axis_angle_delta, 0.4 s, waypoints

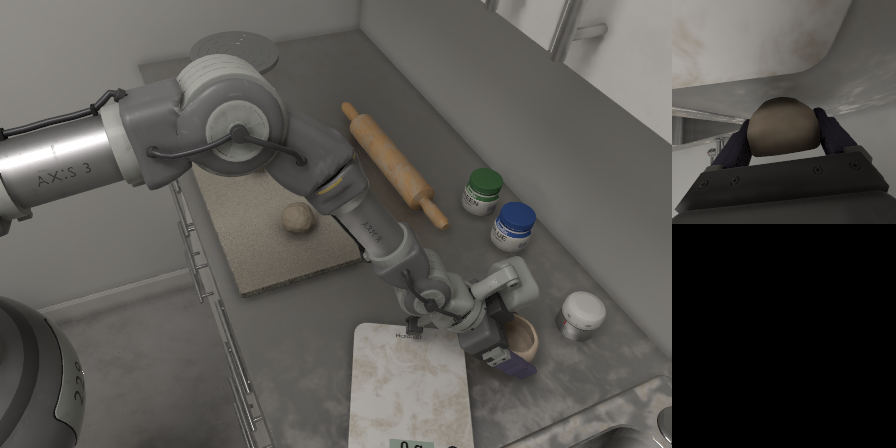R 757 -149 44, 70 -28 -66, 37 93 0, 80. Camera 297 -442 756, 31 62 -72, 92 -40 5

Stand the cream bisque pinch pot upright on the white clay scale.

position: -8.8 0.0 4.2; rotation: 0.03 0.07 1.00 4.0; gripper: 7.4
